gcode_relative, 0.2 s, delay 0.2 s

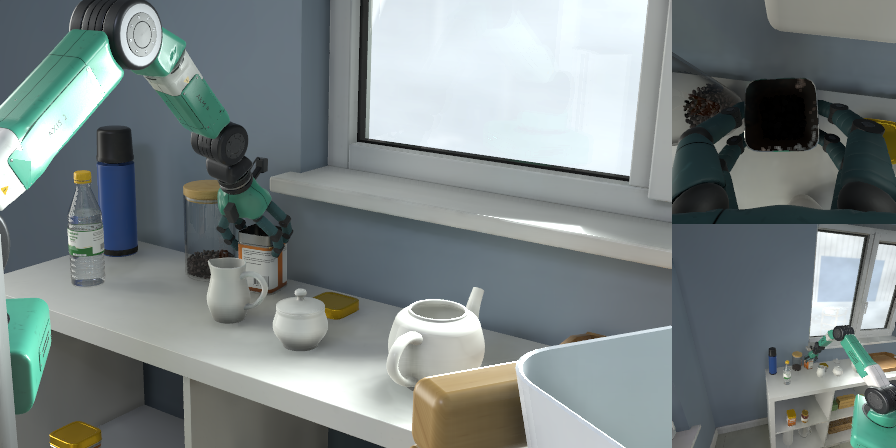R 589 -435 95, 44 -31 -84, -59 -81 0, 69, tips 19 -45 147, 18 40 147, -18 38 146, -18 -42 147. Camera -1106 -274 607, 95 -17 -27, -17 -99 2

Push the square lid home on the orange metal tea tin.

G91 G1 X-8.0 Y7.7 Z2.6 A0.0 B0.0 C0.0 S53.6
